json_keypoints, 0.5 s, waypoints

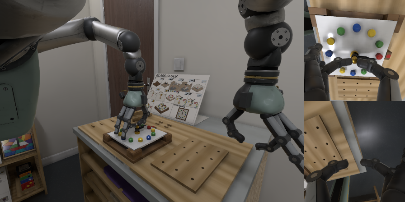R 478 -396 124, -1 0 -100, -24 -97 0, 24, tips 0 -22 129, 23 103 129, 0 20 131, -23 101 131. L 430 -32 78, 0 0 -100, 100 0 0, 7, tips 0 14 129, 23 -78 145, 0 -11 131, -23 -78 145. Base. Camera 93 -452 303, 69 69 -22, 71 -71 0
{"right": {"points": [478.4, -395.7, 244.4, 482.9, -374.5, 124.3, 472.2, -417.2, 124.4], "thumb": [0.0, -21.7, 129.2], "index": [23.0, 102.5, 129.0], "middle": [0.0, 20.1, 131.0], "ring": [-23.0, 100.6, 131.0]}, "left": {"points": [429.6, -31.4, 198.4, 443.4, -31.6, 78.4, 415.9, -31.5, 78.4], "thumb": [0.0, 13.8, 128.8], "index": [23.0, -77.8, 145.1], "middle": [0.0, -11.4, 130.9], "ring": [-23.0, -78.2, 145.0]}, "base": [0.0, 0.0, 0.000]}

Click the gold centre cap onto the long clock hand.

{"right": {"points": [478.3, -395.8, 244.2, 482.9, -374.4, 124.2, 472.1, -417.4, 124.3], "thumb": [0.0, -22.3, 129.2], "index": [23.0, 102.6, 128.9], "middle": [0.0, 20.2, 130.9], "ring": [-23.0, 102.9, 128.8]}, "left": {"points": [428.8, -30.9, 188.6, 438.9, -31.0, 68.6, 418.9, -31.0, 68.6], "thumb": [0.0, 6.8, 124.7], "index": [23.0, -77.9, 145.0], "middle": [0.0, 0.7, 123.9], "ring": [-23.0, -78.1, 145.1]}, "base": [-0.1, 0.1, 0.000]}
